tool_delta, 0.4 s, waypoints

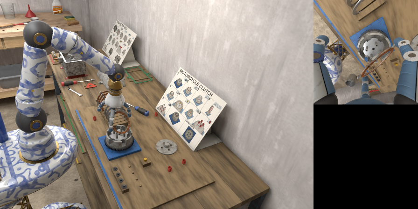R -151 750 981, -6 100 4, 85 7 -52, 142, tips 0 -94 139, 69 38 145, -70 38 145. Base. Camera 919, 4 56 83, 100 -7 0

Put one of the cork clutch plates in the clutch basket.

R501479527514501500495t500500500i491498503m509498503 B500500500
